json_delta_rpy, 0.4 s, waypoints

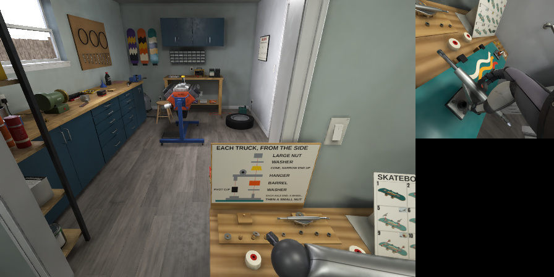R 378 -252 150, 2 0 -100, 5 -100 0, 56, tips 13 6 105, 20 74 106, 5 74 105, -9 36 47. Base. Head 0 25. Camera 142 -3 675, 90 0 -43, 0 -100 0

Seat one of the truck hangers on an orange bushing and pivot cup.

{"arm": {"position": {"x": -10.8, "y": -3.0, "z": -5.6}, "rotation": {"roll": 0.0, "pitch": 0.5, "yaw": -3.0}, "grip": 0.52, "thumb": {"thumb_x": 1.0, "thumb_y": 20.7, "thumb_z": -2.1}, "index": {"index_x": -1.4, "index_y": -11.7, "index_z": -0.2}, "middle": {"middle_x": 0.2, "middle_y": -10.1, "middle_z": -1.1}, "ring": {"ring_x": 0.0, "ring_y": 0.0, "ring_z": -0.1}}, "base": {"forward": 0.0, "left": 0.1, "turn_left": 0.0}}
